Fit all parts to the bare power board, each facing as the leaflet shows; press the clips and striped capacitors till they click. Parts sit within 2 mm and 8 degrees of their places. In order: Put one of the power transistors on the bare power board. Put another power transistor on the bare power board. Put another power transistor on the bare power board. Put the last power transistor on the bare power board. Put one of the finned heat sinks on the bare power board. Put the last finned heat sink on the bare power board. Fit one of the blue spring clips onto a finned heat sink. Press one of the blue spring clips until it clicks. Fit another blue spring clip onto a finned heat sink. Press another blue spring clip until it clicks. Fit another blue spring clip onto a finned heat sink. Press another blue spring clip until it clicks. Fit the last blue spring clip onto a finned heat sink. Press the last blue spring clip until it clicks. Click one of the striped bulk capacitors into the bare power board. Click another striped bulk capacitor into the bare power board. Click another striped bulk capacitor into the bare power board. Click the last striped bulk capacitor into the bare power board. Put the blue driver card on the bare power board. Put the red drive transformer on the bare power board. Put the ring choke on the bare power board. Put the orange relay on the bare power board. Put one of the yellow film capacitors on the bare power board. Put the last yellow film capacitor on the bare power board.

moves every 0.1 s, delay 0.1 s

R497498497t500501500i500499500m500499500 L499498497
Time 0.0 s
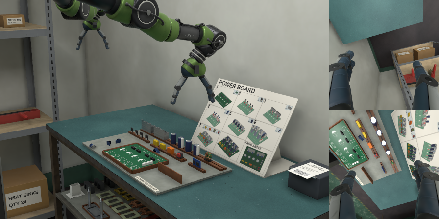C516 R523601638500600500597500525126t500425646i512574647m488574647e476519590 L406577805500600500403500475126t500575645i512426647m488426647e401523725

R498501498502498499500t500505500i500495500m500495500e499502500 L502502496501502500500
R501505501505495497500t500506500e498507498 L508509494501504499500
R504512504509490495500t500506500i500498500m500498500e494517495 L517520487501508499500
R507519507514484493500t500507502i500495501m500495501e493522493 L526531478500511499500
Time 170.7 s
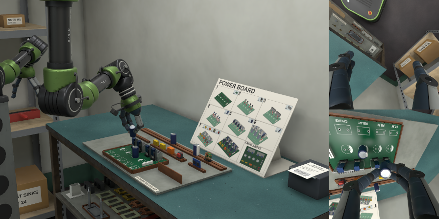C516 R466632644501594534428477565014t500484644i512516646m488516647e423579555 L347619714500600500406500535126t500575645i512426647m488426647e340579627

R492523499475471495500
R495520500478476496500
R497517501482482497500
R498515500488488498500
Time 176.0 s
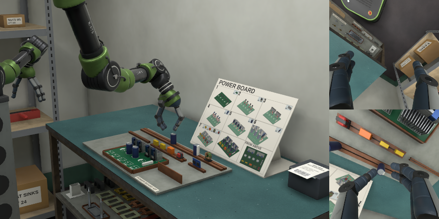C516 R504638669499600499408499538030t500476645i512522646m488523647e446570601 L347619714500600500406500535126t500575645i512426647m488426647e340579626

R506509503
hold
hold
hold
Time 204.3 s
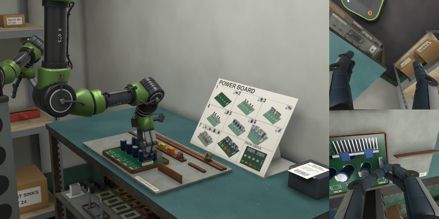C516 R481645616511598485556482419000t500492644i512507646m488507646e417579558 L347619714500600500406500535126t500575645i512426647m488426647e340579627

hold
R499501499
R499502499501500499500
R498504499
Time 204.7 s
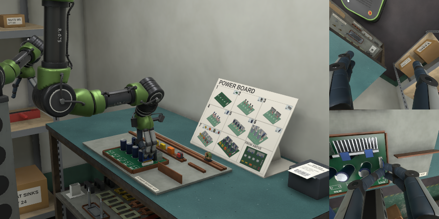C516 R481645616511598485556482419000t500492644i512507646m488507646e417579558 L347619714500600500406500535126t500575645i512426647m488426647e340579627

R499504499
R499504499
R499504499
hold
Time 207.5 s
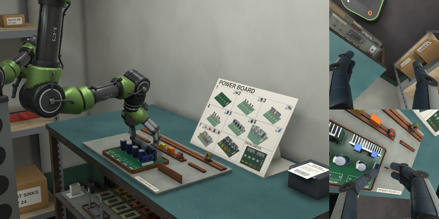C516 R485636617548588502582456463028t500477645i512522646m488522646e411577550 L347619714500600500406500535126t500575645i512426647m488426647e340579627

R515499508490457483500
R516501507489457484500
R516502508488456486500
R516503508486456487500
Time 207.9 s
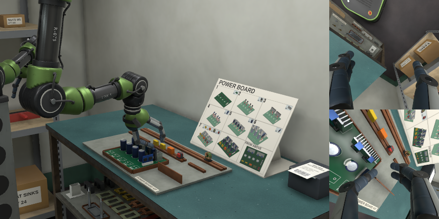C516 R490636620559579519579439507029t500477645i512522646m488522646e411577549 L347619714500600500406500535126t500575645i512426647m488426647e340579627

R516504508485456488500
R517505508484456490500
R517505508483457492500
R517505508481457493500
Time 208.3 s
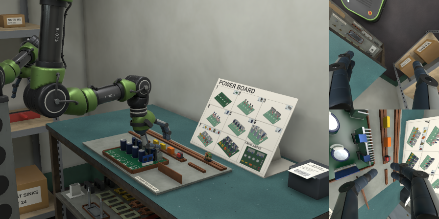C516 R495637623555576535557435551029t500477645i512522646m488522646e413578552 L347619714500600500406500535126t500575645i512426647m488426647e340579627

R517505508480457495500
R518505508479458496500
R518506509478458498500
R518505510477459500500
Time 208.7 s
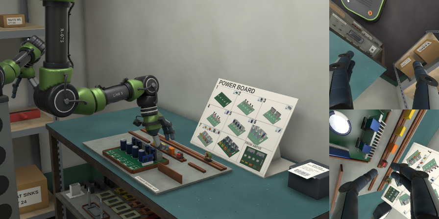C516 R501639626541581541521447582029t500477645i512522646m488522646e418579557 L347619714500600500406500535126t500575645i512426647m488426647e340579627

R518505510475459502500
R518505510474460504500
R518506510473462505500
R518506510473465507500
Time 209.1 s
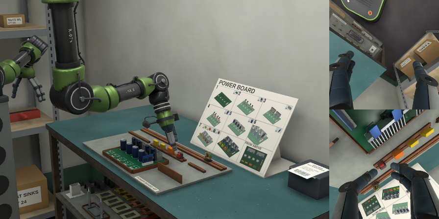C516 R506641629523592532482471594029t500477645i512522646m488522646e428579566 L347619714500600500406500535126t500575645i512426647m488426647e340579627

R516506510474468509500
R514506509476473510500
R511506507480479509500
R507507504486486507500
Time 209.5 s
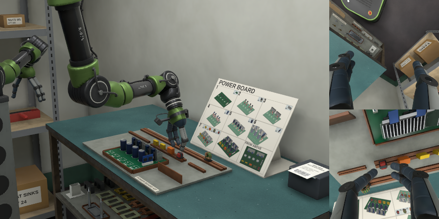C516 R511644632506599510452494587029t500477645i512522646m488522646e439578578 L347619714500600500406500535126t500575645i512426647m488426647e340579627

R503508502491491504500
hold
R500503500498498501500
hold
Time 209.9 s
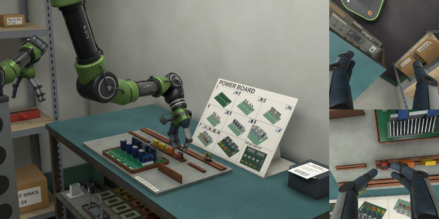C516 R512646633500600500443500582029t500477645i512522646m488522646e444576584 L347619714500600500406500535126t500575645i512426647m488426647e340579626

hold
hold
R499505499
R499510498
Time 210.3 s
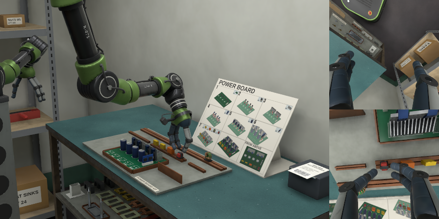C516 R512646633500600500443500582029t500477645i512522646m488522646e445576585 L347619714500600500406500535126t500575645i512426647m488426647e340579626

R499513498
R499514498
R499512499
R499511499
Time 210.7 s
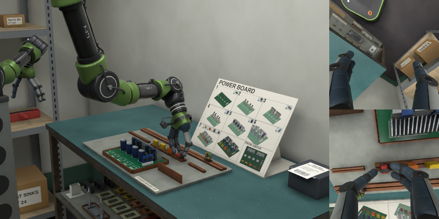C516 R512650633500600500443500582029t500477645i512522646m488522646e445575585 L347619714500600500406500535126t500575645i512426647m488426647e340579626

R500507499
hold
hold
Rt500503500i500496500m500497500
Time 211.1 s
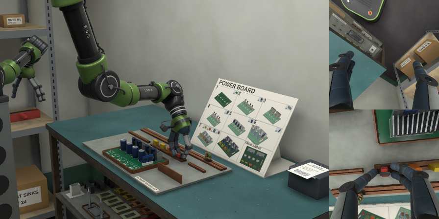C516 R512653633500600500443500582029t500477645i512522646m488522646e446575586 L347619714500600500406500535126t500575645i512426647m488426647e340579626

Rm500496500
Rt500504500i500496500
Rt500503500i500496500m500496500
Rt500503500i500496500m500496500
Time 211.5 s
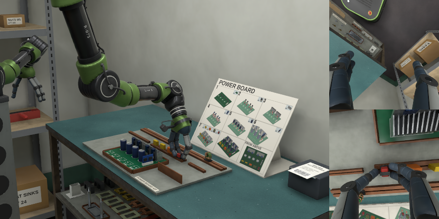C516 R512653633500600500443500582022t500480645i512518646m488519646e446575586 L347619714500600500406500535126t500575645i512426647m488426647e340579626

Rt500503500i500496500m500496500
Rt500503500i500496500m500496500
Rt500499500i500500501m500501500
Rt500502499i500498499m500498499
Rt500506498i500496498m500496498
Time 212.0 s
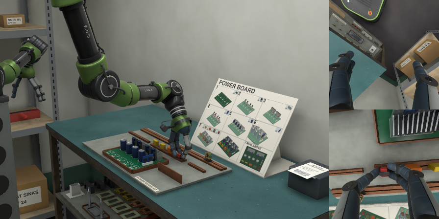C516 R512653633500600500443500582017t500481645i512516647m488516646e446575586 L347619714500600500406500535126t500575645i512426647m488426647e340579626

hold
Rm500496499
Ri500496499
hold
hold
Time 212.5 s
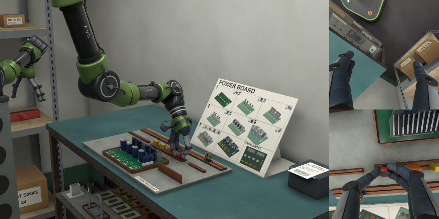C516 R512653633500600500443500582015t500483645i512515646m488516646e446575586 L347619714500600500406500535126t500575645i512426647m488426647e340579626

R499491499
R498482499
R493470496
R485464491
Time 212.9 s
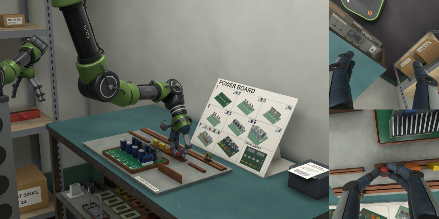C516 R512651633500600500443500582015t500483645i512515647m488516646e445575585 L347619714500600500406500535126t500575645i512426647m488426647e340579626

R471463483
R457467475
R443474467
R433482462
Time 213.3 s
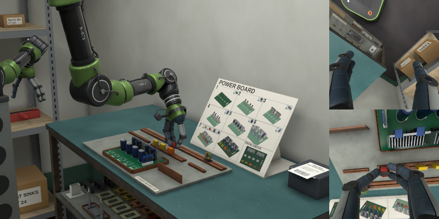C516 R505640629500600500443500582015t500483645i512515647m488516646e438578578 L347619714500600500406500535126t500575645i512426647m488426647e340579626

R431489460
R433496461
R442506466
R453517472
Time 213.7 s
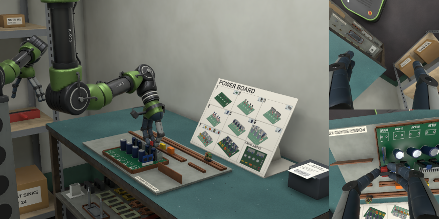C516 R485635617501600500443500582015t500483645i512515647m488516646e424579562 L347619714500600500406500535126t500575645i512426647m488426647e340579627

R468528480
R479534487
R489532493
R494526497
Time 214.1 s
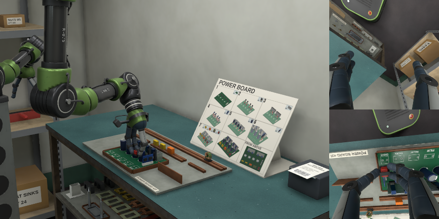C516 R473642610500600500443500582015t500483645i512515647m488516646e418578551 L347619714500600500406500535126t500575645i512426647m488426647e340579627

R498516498i500495498
hold
hold
hold
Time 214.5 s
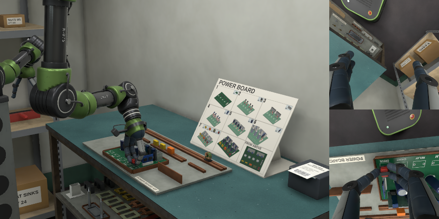C516 R471649609500600500443500582015t500483645i512515646m488516646e418578551 L347619714500600500406500535126t500575645i512426647m488426647e340579627

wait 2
R499500499501500500500
R499502500502501501500
R500503500503502502500
R500505499503502502500
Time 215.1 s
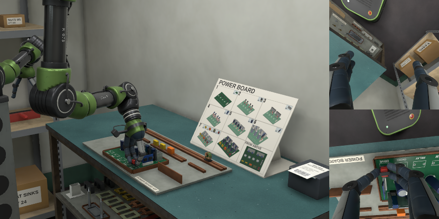C516 R471650609499600501444499583015t500483645i512515646m488516646e418578551 L347619714500600500406500535126t500575645i512426647m488426647e340579627

R500505499
R499505499
R499505499
R499505500
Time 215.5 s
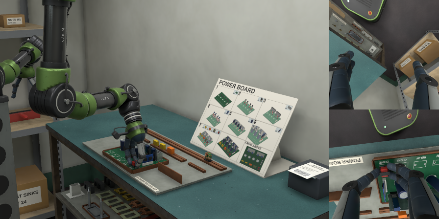C516 R471651609498600503445496583015t500483645i512515646m488516646e418578551 L347619714500600500406500535126t500575645i512426647m488426647e340579627

R500505500
R500504500
hold
R500500499
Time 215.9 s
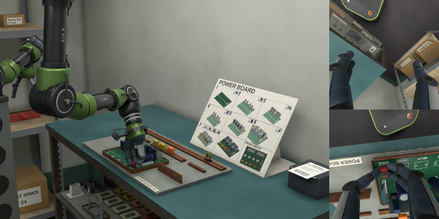C516 R471652610498600503445496583015t500483645i512515646m488515646e418578551 L347619714500600500406500535126t500575645i512426647m488426647e340579627

hold
hold
hold
hold
hold
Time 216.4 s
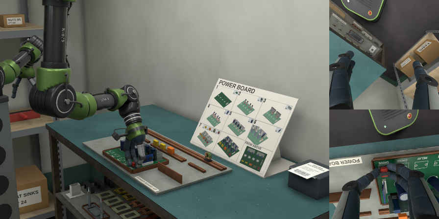C516 R471652610498600503445496583015t500483645i512515646m488516646e418578551 L347619714500600500406500535126t500575645i512426647m488426647e340579627

Rt500503499i500497499m500497499
Rt500501500i500499500m500499500
Rt500499500i500501500m500501500
Rt500497500i500503500m500503500
Rt500497500i500503500m500503500
Rt500497500
hold
Rt500496501
R500498499
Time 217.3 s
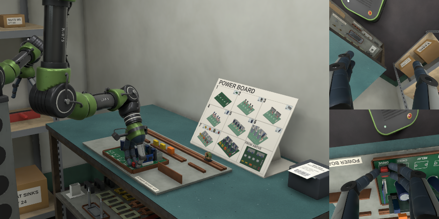C516 R471652610498600503445496583020t500482644i512518646m488519646e418578551 L347619714500600500406500535126t500575645i512426647m488426647e340579627

R500491499t500496501
R500483500500498500500t500496501
R501472503501492499500i500501500m500501500
R504464508501483498500t500500501i500502500
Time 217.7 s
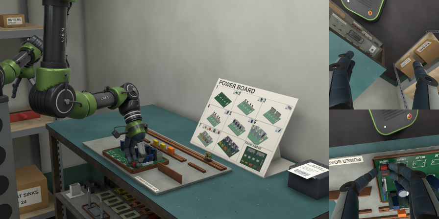C516 R471649610498600503444496583024t500478645i512518646m488519646e418578551 L347619714500600500406500535126t500575645i512426647m488426647e340579627

R509463518501474497500t500501500m500502500
R515466529501466497500t500501500i500502500
R520474538501461496500
R523481544501458496500
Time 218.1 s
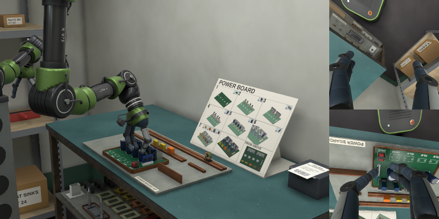C516 R474638616499600504423497564025t500478645i512520646m488521646e418578550 L347619714500600500406500535126t500575645i512426647m488426647e340579627

R524488546501457495500
R525491547501456495500
R525493546500456494500
R525494546500456494500
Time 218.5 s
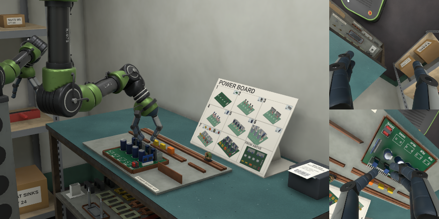C516 R482635630502600505403500522025t500478645i512521646m488521646e421579556 L347619714500600500406500535126t500575645i512426647m488426647e340579627

R525494547500456494500
R525494547500456494500
R525494546500458495500
R524494545500461495500
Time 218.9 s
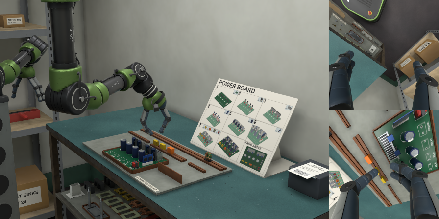C516 R490633645505600505403506475025t500478645i512521646m488521646e425579563 L347619714500600500406500535126t500575645i512426647m488426647e340579627

R522495541500467495500
R519495536500472496500
R515496528500479497500
R511496520500485498500
